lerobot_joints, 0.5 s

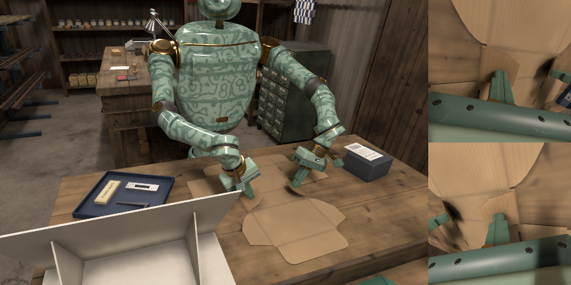R joints 69 14 -53 52 103 -95 55, 624 -91 32, 1 46 -89, -2 -89 -46, 0. L joints 78 19 -77 55 115 -79 49, 625 80 34, 4 -45 -89, -5 -89 45, 0. Torso joints 287. Base. Camera 1201 -440 583, -82 31 -48, 35 94 2
{"right_j1.pos": 69.4, "right_j2.pos": 14.4, "right_j3.pos": -52.9, "right_j4.pos": 51.8, "right_j5.pos": 102.9, "right_j6.pos": -95.1, "right_j7.pos": 55.0, "right_grip.pos": 0, "left_j1.pos": 78.3, "left_j2.pos": 18.6, "left_j3.pos": -76.5, "left_j4.pos": 54.7, "left_j5.pos": 114.5, "left_j6.pos": -79.2, "left_j7.pos": 49.4, "left_grip.pos": 0, "t1.pos": 287.5, "forward.pos": 0.0, "left.pos": 0.0, "turn_left.pos": 0.0}

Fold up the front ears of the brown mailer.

{"right_j1.pos": 68.3, "right_j2.pos": 28.9, "right_j3.pos": -59.9, "right_j4.pos": 79.2, "right_j5.pos": 104.5, "right_j6.pos": -107.7, "right_j7.pos": 77.0, "right_grip.pos": 0, "left_j1.pos": 83.0, "left_j2.pos": 31.8, "left_j3.pos": -84.9, "left_j4.pos": 79.5, "left_j5.pos": 109.4, "left_j6.pos": -87.4, "left_j7.pos": 70.0, "left_grip.pos": 0, "t1.pos": 287.8, "forward.pos": -0.1, "left.pos": -0.1, "turn_left.pos": 0.0}
